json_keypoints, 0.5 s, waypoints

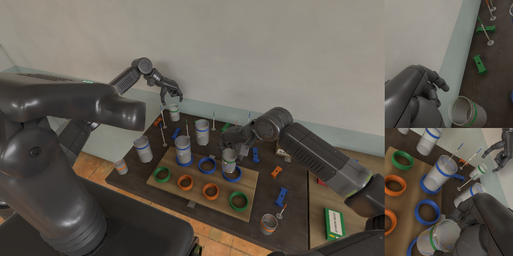R 421 -125 132, 1 0 -100, 36 93 0, 29, tips 15 16 124, 15 75 125, 6 45 63, -10 42 56, -22 42 51. L 667 226 116, 0 0 -100, -64 77 0, 45, tips 15 -5 124, 15 -88 125, 6 -44 74, -10 -40 66, -21 -39 60. Base. Camera -5 -198 652, 66 32 -68, 39 -92 -6
{"right": {"points": [419.6, -124.6, 252.5, 411.8, -147.3, 132.4, 429.6, -102.0, 132.5], "thumb": [15.3, 15.9, 124.2], "index": [15.4, 74.5, 125.1], "middle": [6.4, 44.7, 62.5], "ring": [-10.0, 41.9, 56.3], "little": [-21.8, 41.8, 50.7]}, "left": {"points": [666.3, 225.8, 236.0, 645.5, 250.9, 116.0, 687.5, 200.8, 116.0], "thumb": [15.2, -5.5, 124.4], "index": [14.8, -87.8, 125.4], "middle": [6.4, -43.7, 73.9], "ring": [-9.9, -40.4, 65.8], "little": [-21.1, -39.0, 59.7]}, "base": [0.0, 0.0, 0.000]}

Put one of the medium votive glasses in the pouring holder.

{"right": {"points": [335.3, -183.4, 252.5, 334.3, -200.1, 132.5, 335.8, -166.9, 132.5], "thumb": [16.3, 33.9, 121.2], "index": [17.2, 56.9, 121.4], "middle": [6.4, 44.8, 62.3], "ring": [-10.1, 42.1, 56.2], "little": [-21.4, 41.9, 50.5]}, "left": {"points": [667.1, 226.7, 236.8, 645.8, 251.4, 116.7, 687.9, 201.4, 116.8], "thumb": [15.2, -5.6, 124.4], "index": [14.9, -88.5, 125.4], "middle": [6.4, -43.7, 74.0], "little": [-20.9, -38.9, 59.7]}, "base": [-0.7, 0.5, 0.000]}
